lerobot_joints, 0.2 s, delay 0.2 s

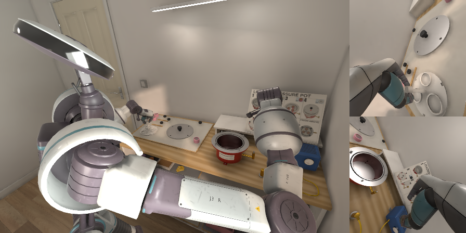R joints 79 36 -50 95 51 -72 -18, 847 -154 1136, 38 -27 -89, 58 81 0, 35, tips 21 20 153, 22 96 154, 8 54 93. L joints -11 42 36 119 29 -69 -10, 444 691 929, -2 47 -88, -100 -4 1, 9, tips 22 -36 153, 23 -77 155, 9 -54 91. Torso joints 528. Base. Camera 76 -598 1640, 39 79 -46, 87 -49 -10
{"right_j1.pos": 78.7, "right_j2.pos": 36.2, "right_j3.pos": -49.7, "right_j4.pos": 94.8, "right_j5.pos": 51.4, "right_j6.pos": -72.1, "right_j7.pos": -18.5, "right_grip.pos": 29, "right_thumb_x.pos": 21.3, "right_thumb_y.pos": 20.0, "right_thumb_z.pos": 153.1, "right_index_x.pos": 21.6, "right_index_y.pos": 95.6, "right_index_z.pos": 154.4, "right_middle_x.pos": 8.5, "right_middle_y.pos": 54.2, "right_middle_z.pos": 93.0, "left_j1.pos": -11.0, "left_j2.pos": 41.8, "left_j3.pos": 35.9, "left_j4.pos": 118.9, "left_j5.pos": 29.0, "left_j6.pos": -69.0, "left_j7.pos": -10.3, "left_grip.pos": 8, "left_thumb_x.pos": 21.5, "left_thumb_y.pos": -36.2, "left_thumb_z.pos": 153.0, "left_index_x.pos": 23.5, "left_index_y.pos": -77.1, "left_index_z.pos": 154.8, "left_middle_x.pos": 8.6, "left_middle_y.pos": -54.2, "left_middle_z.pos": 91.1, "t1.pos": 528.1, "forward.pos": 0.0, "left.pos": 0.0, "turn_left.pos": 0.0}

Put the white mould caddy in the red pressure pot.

{"right_j1.pos": 78.7, "right_j2.pos": 36.3, "right_j3.pos": -49.7, "right_j4.pos": 94.8, "right_j5.pos": 51.4, "right_j6.pos": -72.1, "right_j7.pos": -18.5, "right_grip.pos": 29, "right_thumb_x.pos": 21.6, "right_thumb_y.pos": 20.6, "right_thumb_z.pos": 153.1, "right_index_x.pos": 21.4, "right_index_y.pos": 95.3, "right_index_z.pos": 154.4, "right_middle_x.pos": 8.4, "right_middle_y.pos": 53.6, "right_middle_z.pos": 93.1, "left_j1.pos": -10.9, "left_j2.pos": 42.6, "left_j3.pos": 36.7, "left_j4.pos": 119.9, "left_j5.pos": 29.8, "left_j6.pos": -70.7, "left_j7.pos": -10.0, "left_grip.pos": 0, "left_thumb_x.pos": 23.6, "left_thumb_y.pos": -57.5, "left_thumb_z.pos": 147.0, "left_index_x.pos": 26.6, "left_index_y.pos": -56.6, "left_index_z.pos": 148.6, "left_middle_x.pos": 8.6, "left_middle_y.pos": -53.6, "left_middle_z.pos": 85.7, "t1.pos": 528.1, "forward.pos": 0.0, "left.pos": -0.1, "turn_left.pos": 0.0}
